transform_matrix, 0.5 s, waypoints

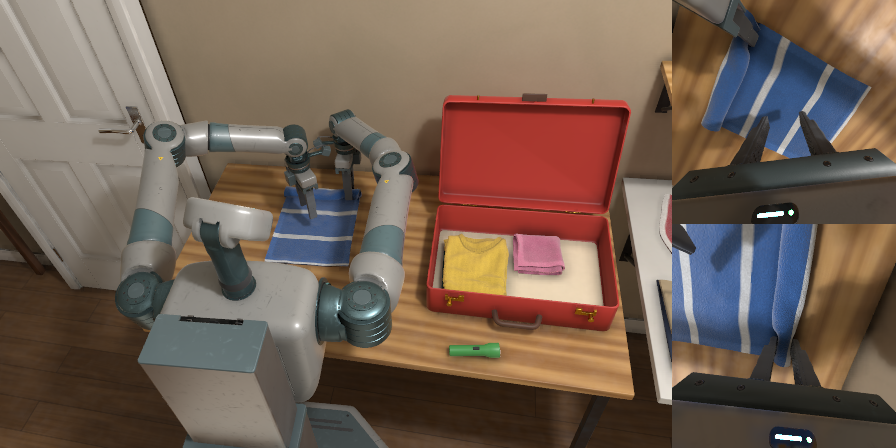R 754 -86 779, -12 0 -99, 99 -3 -12, 27. L 615 17 845, 0 0 -100, -81 -58 1, 56. Base. Camera -578 -393 2050, 67 19 -72, 15 -98 -11
right matrix: 0.027 0.992 -0.123 0.754 1.000 -0.027 0.002 -0.086 -0.001 -0.123 -0.992 0.779; gripper: 0.027
left matrix: 0.581 -0.814 -0.004 0.615 -0.814 -0.581 -0.004 0.017 0.001 0.005 -1.000 0.845; gripper: 0.056
base: 0.000 0.000 0.000

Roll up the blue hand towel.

left matrix: 0.243 -0.969 -0.036 0.688 -0.970 -0.243 0.000 0.064 -0.009 0.035 -0.999 0.839
